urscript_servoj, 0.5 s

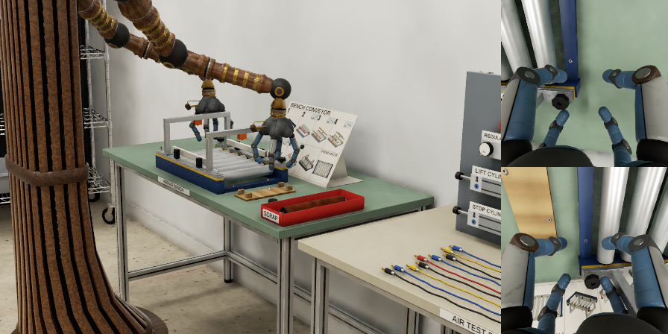R joints -44 56 99 77 -52 -79 -86, 704 -205 891, 0 12 -99, 71 70 9, 97, tips 0 -55 179, 55 0 179, -2 61 176, -55 0 179. L joints 46 62 -103 68 74 -65 -19, 737 310 892, 0 -12 -99, -70 70 -9, 98, tips 0 57 179, 55 0 179, -2 -61 175, -55 0 179. Torso joints 580. Base. Camera -934 -2466 1568, 54 80 -24, 83 -56 0
servoj([-0.7664, 0.9808, 1.7358, 1.3385, -0.9145, -1.3800, -1.4980]) # right
rq_move(128) # right
set_thumb([0.000, -0.055, 0.179]) # right
set_index([0.055, 0.000, 0.179]) # right
set_middle([-0.002, 0.061, 0.176]) # right
set_ring([-0.055, 0.000, 0.179]) # right
servoj([0.8014, 1.0811, -1.7920, 1.1786, 1.2876, -1.1426, -0.3255]) # left
rq_move(127) # left
set_thumb([0.000, 0.057, 0.179]) # left
set_index([0.055, 0.000, 0.179]) # left
set_middle([-0.002, -0.061, 0.175]) # left
set_ring([-0.055, 0.000, 0.179]) # left
set_torso([0.580])
set_base([0.000, 0.000, 0.0000])

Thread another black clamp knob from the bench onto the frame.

servoj([-0.6635, 0.9728, 1.6844, 1.2631, -0.9190, -1.3852, -1.5127]) # right
rq_move(118) # right
set_thumb([0.000, -0.060, 0.179]) # right
set_index([0.060, 0.000, 0.179]) # right
set_middle([0.000, 0.064, 0.178]) # right
set_ring([-0.060, 0.000, 0.179]) # right
servoj([0.8757, 1.0660, -1.8364, 1.3336, 1.2182, -1.1564, -0.2198]) # left
rq_move(126) # left
set_thumb([0.000, 0.060, 0.179]) # left
set_index([0.060, 0.000, 0.179]) # left
set_middle([0.001, -0.058, 0.180]) # left
set_ring([-0.060, 0.000, 0.179]) # left
set_base([0.000, 0.000, -0.0005])
